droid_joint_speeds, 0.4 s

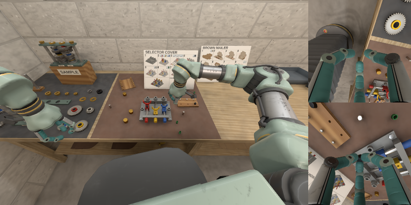R joints 90 46 -92 110 -137 105 112, 518 -240 931, 21 -7 -98, -16 98 -11, 8, tips 0 -12 146, 11 6 146, -10 6 146. L joints 104 64 -95 127 -118 112 56, 381 300 991, 0 0 -100, 87 50 0, 23, tips 0 20 147, 17 -10 146, -17 -10 146. Torso joints 347. Base. Head -12 46. Camera 104 -17 1382, 67 -15 -72, -21 -98 0

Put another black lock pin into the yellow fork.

[0.06, -0.50, -0.06, 0.13, -0.07, 0.08, 0.39, 1.00, 0.000, 0.000, 0.000, 0.000, 0.000, 0.000, 0.001, -0.003, -0.001, 0.03, 0.00, 0.01, -0.01, 0.02, 0.03, -0.02, 0.83, 0.000, 0.000, 0.000, 0.000, 0.000, 0.000, 0.000, 0.000, 0.000, -0.013, 0.000, 0.000, 0.000, 0.00, 0.00]
